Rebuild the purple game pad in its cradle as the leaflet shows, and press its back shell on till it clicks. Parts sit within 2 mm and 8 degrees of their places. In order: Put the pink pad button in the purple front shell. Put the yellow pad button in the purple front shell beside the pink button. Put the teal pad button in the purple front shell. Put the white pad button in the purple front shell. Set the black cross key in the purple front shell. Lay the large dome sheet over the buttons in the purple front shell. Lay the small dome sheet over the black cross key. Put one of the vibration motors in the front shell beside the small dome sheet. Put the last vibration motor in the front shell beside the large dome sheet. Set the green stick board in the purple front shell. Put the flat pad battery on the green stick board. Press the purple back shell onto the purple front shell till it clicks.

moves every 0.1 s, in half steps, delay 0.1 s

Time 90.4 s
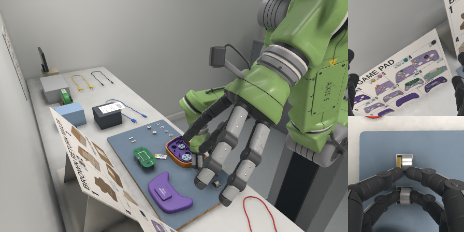C530 R536639395525590464417500444002t518490645i518507644m482512646r482484647e583582463 L515550313440576474495529596126t518574647i518426647m482426647r482574647e584569352

hold
R502500501
hold
R502494501
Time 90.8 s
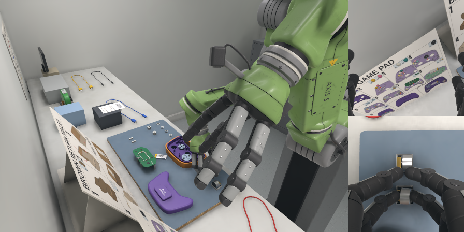C530 R536639395525590464417500444001t518490645i518507644m482512646r482484647e583582463 L515550313440576474495529596126t518574647i518426647m482426647r482574647e584569352

R503484502
R500472507
R495462516500496500500
R488460533500490500500
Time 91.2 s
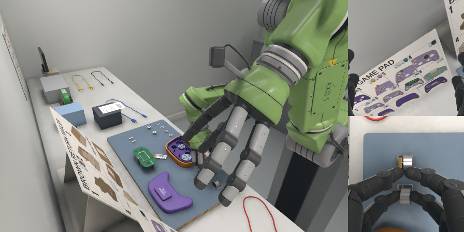C530 R535633397525590464419500442001t518490645i518507644m482512646r482484647e583580463 L515550313440576474495529596126t518574647i518426647m482426647r482574647e584569352

R478464554500486500500
R470474572500482500500
R463488585500478500500
R461498591500476500500
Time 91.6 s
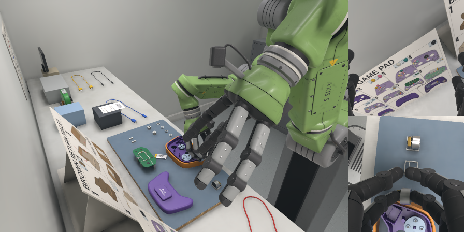C530 R529628413530590468428499431001t518490645i518507644m482512646r482484647e580577465 L515550313440576474495529596126t518574647i518426647m482426647r482574647e584569352

R460500592500476500500
R460500592502474501500
R460498592502474501500
R463498589503478500500
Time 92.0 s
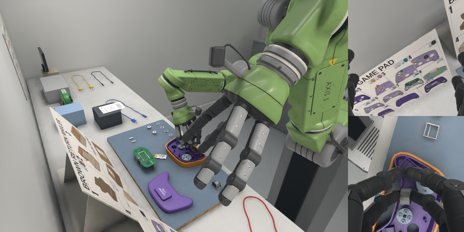C530 R521628430535590473440499420001t518490645i518507644m482512646r482484647e574574468 L515550313440576474495529596126t518574647i518426647m482426647r482574647e584569352

R467500580503480500500e463474510
R475508561502484501500e469480509
R483520540502488501500e478494506
R494522522e486502502
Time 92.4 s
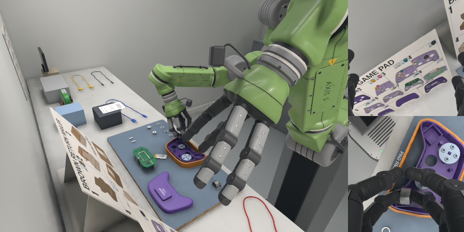C530 R515631443538590478450500413001t518490645i518507644m482512646r482484647e567570470 L515550313440576474495529596126t518574647i518426647m482426647r482574647e584569352

R499510509e493502500
Re497500500
hold
hold
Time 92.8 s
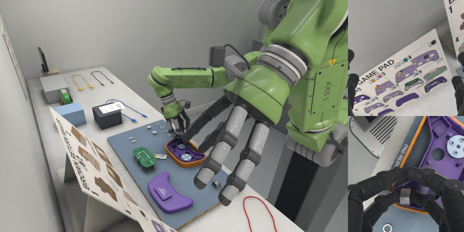C530 R515632444538590479450500413001t518490645i518507644m482512646r482484647e567570470 L515550313440576474495529596126t518574647i518426647m482426647r482574647e584569352

hold
R500506500500498500500
R501514498500496500500
R501512498
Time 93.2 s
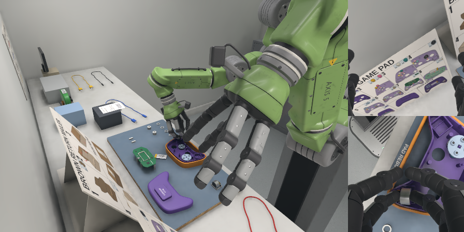C530 R514633444538590479452500412001t518490645i518507644m482512646r482484647e566571470 L515550313440576474495529596126t518574647i518426647m482426647r482574647e584569352

R503512500
hold
hold
hold
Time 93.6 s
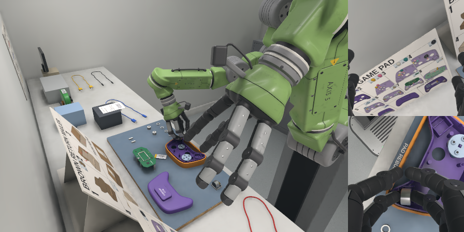C530 R514633444538590480452501412001t518490645i518507644m482512646r482484646e566571469 L515550313440576474495529596126t518574647i518426647m482426647r482574647e584569352

hold
hold
hold
hold
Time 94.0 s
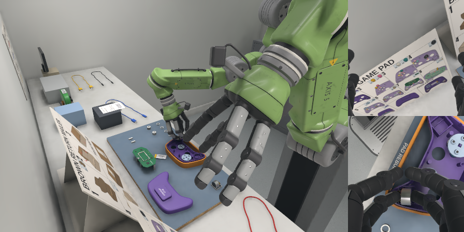C530 R514633444538590480452501412001t518490645i518507644m482513646r482484646e566571469 L515550313440576474495529596126t518574647i518426647m482426647r482574647e584569352

hold
R505502504
R505496504
R503496502
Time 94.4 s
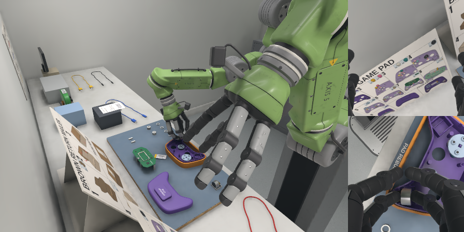C530 R514633444538590480452500412001t518490645i518507644m482512646r482484646e566571470 L515551313440576474495529596126t518574647i518426647m482426647r482574647e584569352

R503496500
hold
R502498501
hold
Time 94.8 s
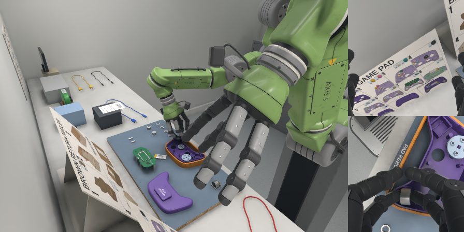C530 R514633444538590479452500412001t518490645i518507644m482512646r482484647e566570470 L515550313440576474495529596126t518574647i518426647m482426647r482574647e584569352

hold
R500500500498496499500
R498500499498494499500
R500500500499494502500
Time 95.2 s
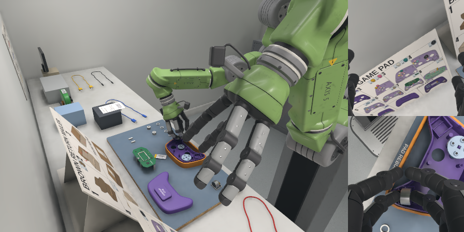C530 R514633444540590480454500411001t518490645i518507644m482512646r482484647e565570469 L515550313440576474495529596126t518574647i518426647m482426647r482574647e584569352

hold
R502498501500500500500
hold
hold
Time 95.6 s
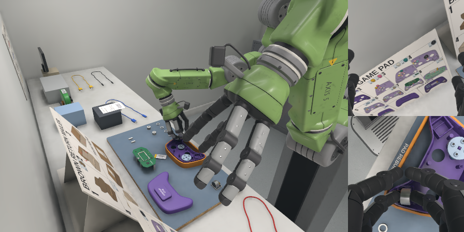C530 R514633444539590480455500411001t518490645i518507644m482512646r482484647e565570469 L515550313440576474495529596126t518574647i518426647m482426647r482574647e584569352

R502502501500502500500
R502504501
R502508501
R502508501
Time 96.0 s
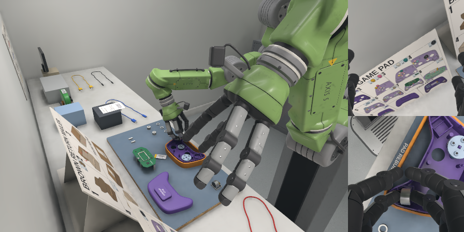C530 R514634444539590480454500411001t518490645i518507644m482512646r482484647e565571469 L515550313440576474495529596126t518574647i518426647m482426647r482574647e584569352

R503506502
hold
hold
hold
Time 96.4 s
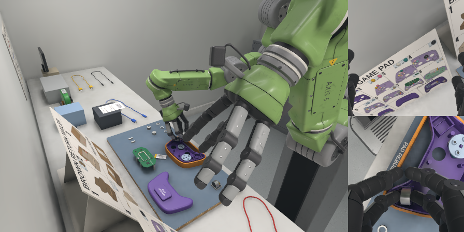C530 R514635444539590480454500411001t518490645i518507644m482512646r482484647e565571469 L515550313440576474495529596126t518574647i518426647m482426647r482574647e584569352

Rt500499500i500501500m500495498r500507498
Rt500497501i500505502m500499500r500503499
Rt500494501i500510502m500504500r500499499
Rt500493501i500510502m500505500r500498500
Rt500495501m500505500r500497500
hold
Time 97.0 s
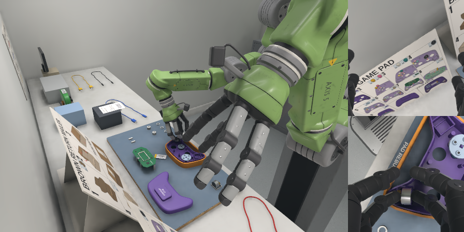C530 R514635444539590480454500411016t518483646i518516646m482516646r482484646e565571469 L515550313440576474495529596126t518574647i518426647m482426647r482574647e584569352

Rm500504501
hold
hold
R502488501i500501500
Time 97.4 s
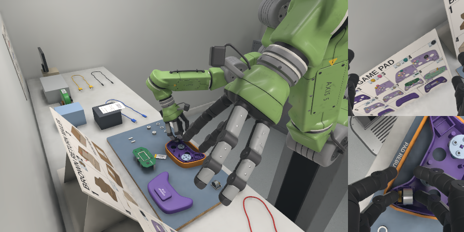C530 R514635444539590480454500411020t518482647i518518646m482520647r482482646e565571469 L515550313440576474495529596126t518574647i518426647m482426647r482574647e584569352

R503474500m500499500
R506466492500504500500m500499500
R512468479500506500500
R524480460498510499500
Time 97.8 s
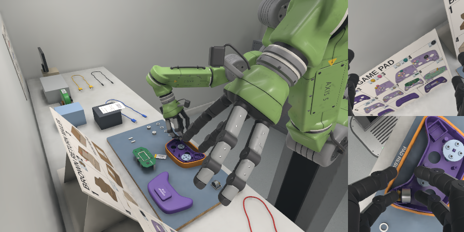C530 R515628441538590478451500413021t518482647i518518646m482519647r482482646e567568469 L515550313440576474495529596126t518574647i518426647m482426647r482574647e584569352

R532492439498514499500e523490489 Le497500498
R541498423500518497500e528498486
R545498414498522496500e531506485
R547500411497522498500
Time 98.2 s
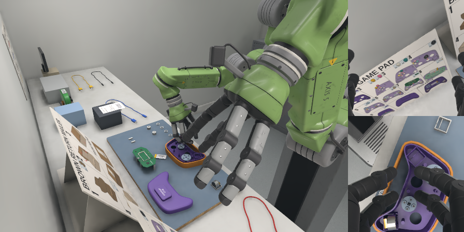C530 R524628423537589473440500420021t518482647i518518646m482519647r482482646e573567466 L515551313440576474495529596126t518574647i518426647m482426647r482574647e584569352

R547498411497522498500
R547498411497524498500
R547498411495524496500
R546498410494522498500e523516489
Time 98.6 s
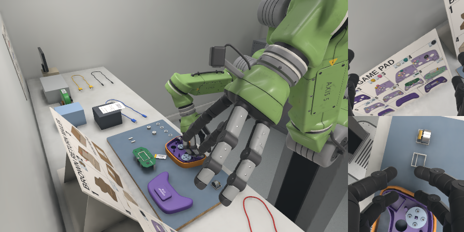C530 R533628406533588466428501430021t518482647i518518646m482519647r482482646e580569464 L515550313440576474495529596126t518574647i518426647m482426647r482574647e584569352

R545500411496522499500
R543508420497520498500
R537516433497518498500
R525518452496514499500
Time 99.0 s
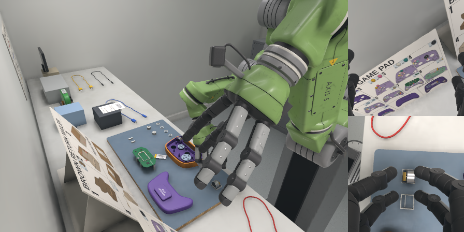C530 R542630387529587460418501442021t518482647i518518646m482519647r482482646e583572461 L515550313440576474495529596126t518574647i518426647m482426647r482574647e584569352

R516516472
R507510490497504500500
hold
hold
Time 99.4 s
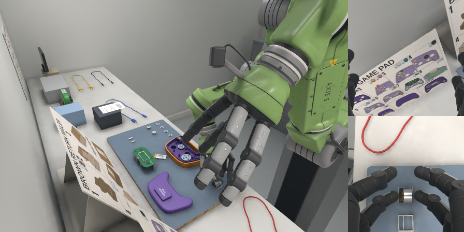C530 R543632384528587458417500444021t518482647i518518646m482519647r482482646e584573461 L515550313440576474495529596126t518574647i518426647m482426647r482574647e584570352

R500504503
R499510502500502500500
R497520500
R497526500
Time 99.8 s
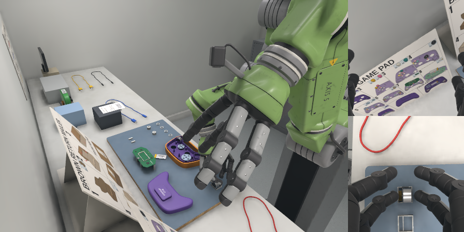C530 R543635384527587458416500445021t518482647i518518646m482519647r482482646e584574461 L515550313440576474495529596126t518574647i518426647m482426647r482574647e584570352

R499524502
R500518503
R500508503
hold
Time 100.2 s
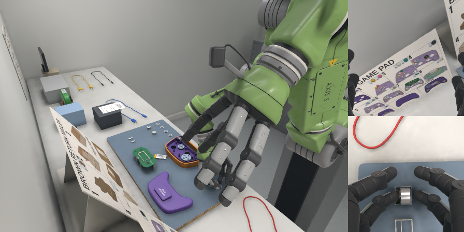C530 R542639384527587458416500445021t518482647i518518646m482519647r482481646e583575460 L515550313440576474495529596126t518574647i518426647m482426647r482574647e584570352

R502500501
R502500501
hold
Rt500503500i500498500m500497500r500502500
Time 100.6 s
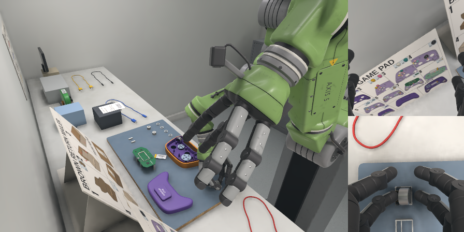C530 R542639384527587458416500445021t518482647i518518646m482519647r482481646e583575460 L515550313440576474495529596126t518574647i518426647m482426647r482574647e584570352

R503498502t500505500i500496500m500495500r500505500
R505500504t500505500i500496500m500494500
R505500504t500504500i500496500m500495500r500505500
Rt500501499i500498499m500497499r500503499
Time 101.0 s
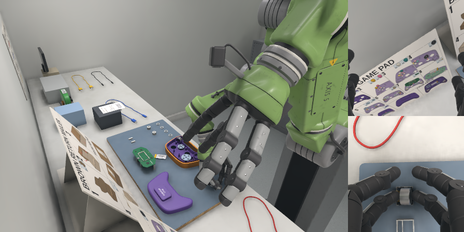C530 R543639384527587458416500445011t518487647i518515646m482514647r482484647e584575461 L515550313440576474495529596126t518574647i518426647m482426647r482574647e584570352

Rt500503498i500495498m500494497r500506497
hold
Rt500504499i500495498m500493497r500508497
Ri500497499m500494498r500508498
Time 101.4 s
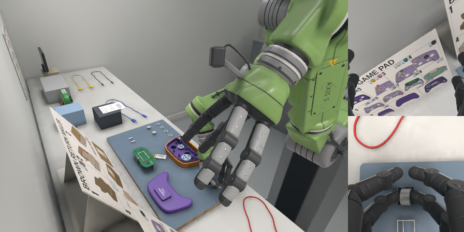C530 R543639384527587458416500445002t518491645i518509644m482512646r482484646e584575461 L515550313440576474495529596126t518574647i518426647m482426647r482574647e584570351

hold
hold
hold
R502488501
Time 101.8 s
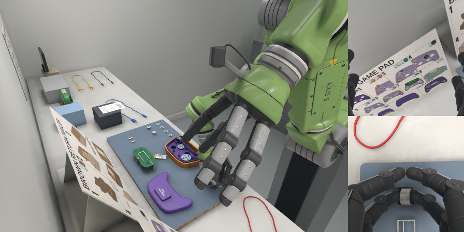C530 R543639384527587458416500445000t518492645i518508644m482513646r482484647e584575461 L515550313440576474495529596126t518574647i518426647m482426647r482574647e584570352

R501476506500502500500
R494468518500506500500
R486462537500514500500
R474464570500526500500
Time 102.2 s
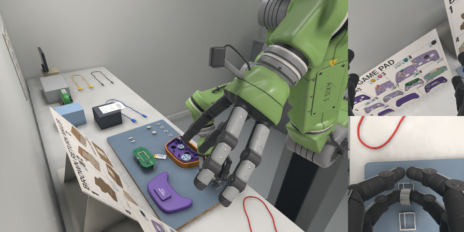C530 R541633388525587457414500450000t518492645i518508644m482512646r482485647e586573463 L515551313440576474495529596126t518574647i518426647m482426647r482574647e584570351

R463472599500538500500e539500545
R455484613500542500500e543512543
R456496609500542500500e538510533
R467510582500532500500
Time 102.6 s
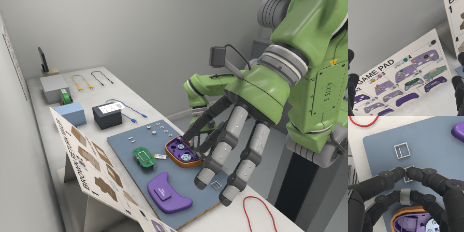C530 R531629412510586450402500480000t518492645i518508644m482512646r482485647e595574473 L515550313440576474495529596126t518574647i518426647m482426647r482574647e584570351

R480520552500520500500
R490516525
R499506509503502500500
hold
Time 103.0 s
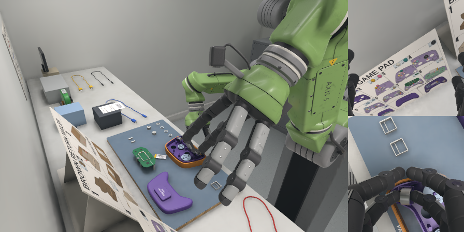C530 R528632416507586450401500486000t518492645i518508644m482512646r482485647e597575474 L515550313440576474495529596126t518574647i518426647m482426647r482574647e584570351

hold
hold
hold
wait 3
R502500501499494502500
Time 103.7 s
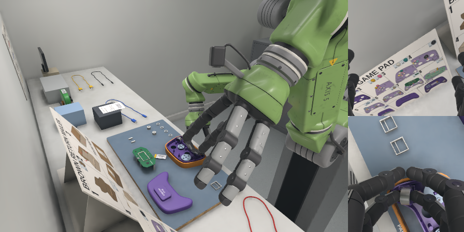C530 R529632416507587451401500486000t518492645i518508644m482512646r482485647e597575474 L515550313440576474495529596126t518574647i518426647m482426647r482574647e584570351

R503502500499490502500
R503504500
R502504501500498500500
R502506501
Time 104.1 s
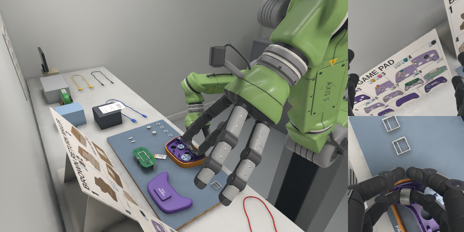C530 R529633416509587451402500481000t518492645i518508644m482512646r482485647e596575473 L515550313440576474495529596126t518574647i518426647m482426647r482574647e584570351

R502508501
R502508501
R502506501
hold
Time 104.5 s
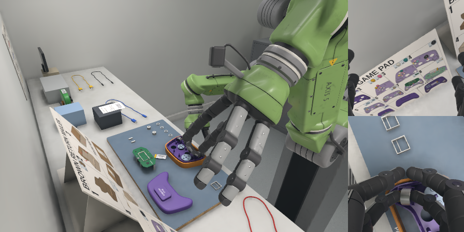C530 R529634416509587451402500481000t518492645i518508644m482513646r482485647e595576473 L515550313440576474495529596126t518574647i518426647m482426647r482574647e584570351

hold
hold
hold
hold
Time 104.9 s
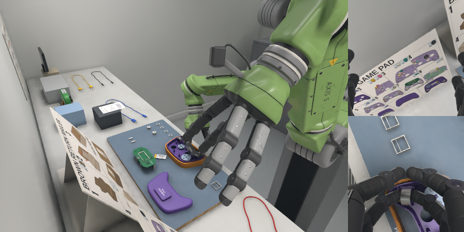C530 R529634416509587451402500481000t518492645i518508644m482513646r482485647e595576473 L515550313440576474495529596126t518574647i518426647m482426647r482574647e584570351

hold
Rt500499500i500501500m500494498r500506497
Rt500495501i500504502m500499499r500502499
Rt500492502i500508503m500503500r500498500
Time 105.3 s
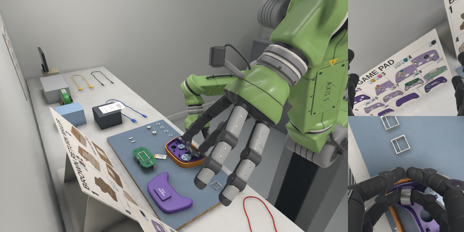C530 R529634416509587451402500481001t518491645i518509644m482513646r482485646e595576473 L515550313440576474495529596126t518574647i518426647m482426647r482574647e584570351

Rt500491501i500509502m500505500r500497500
Rt500494501
Rr500496500
Rr500497501
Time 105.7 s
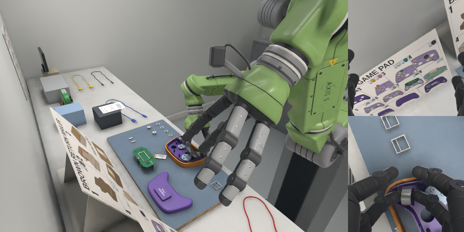C530 R529635416509587451402500481019t518482646i518517646m482517646r482483646e596576473 L515550313440576474495529596126t518574647i518426647m482426647r482574647e584570351

Rm500502501r500499500
hold
Rr500501500
hold
R499500502500502500500t500496500i500504500m500508501r500496500
R496500502500508500500m500509501
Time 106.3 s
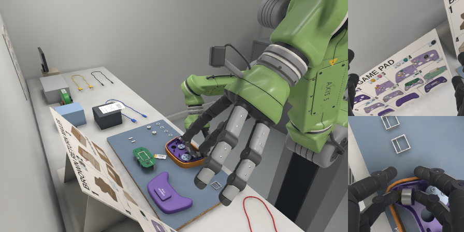C530 R529634416509587451402500482022t518481647i518519646m482517646r482481646e596576473 L515550313440576474495529596126t518574647i518426647m482426647r482574647e584570351

R496500502500510500500m500510501
Rm500509501
R500500500m500509501
Rr500498500
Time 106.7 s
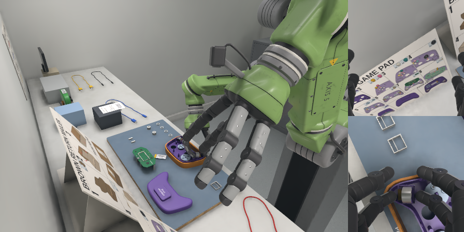C530 R528634416507587451401500486028t518478647i518522646m482522646r482478646e596576474 L515550313440576474495529596126t518574647i518426647m482426647r482574647e584570351

Rm500508502r500498501
Rt500505500i500495500m500498501r500505500
Rt500510500i500490500m500491501r500511500
Rt500505500m500490501
Rt500505500i500495500m500494500r500505500
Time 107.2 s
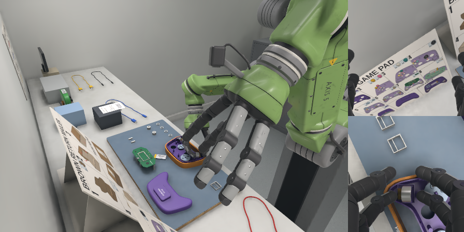C530 R528634416507587451401500486016t518484647i518516647m482518647r482484647e596576474 L515550313440576474495529596126t518574647i518426647m482426647r482574647e584570351

Rt500503500i500497500m500495500r500503500
Rt500504499i500496499m500496498r500504498
Rt500503498i500495497m500494497r500506497
Ri500496498
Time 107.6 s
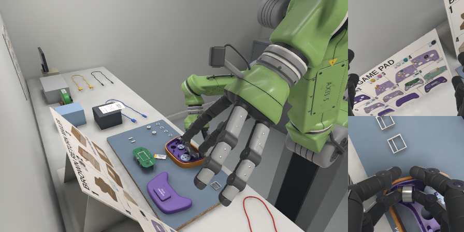C530 R528634416507587451401500486007t518488646i518511646m482515647r482486647e596576474 L515550313440576474495529596126t518574647i518426647m482426647r482574647e584570351

Rt500501499
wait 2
Ri500501500
Rt500497501i500504501m500498499r500502499
Rt500493502i500508502m500502500r500497500
Rt500493502i500509502m500503501r500496500
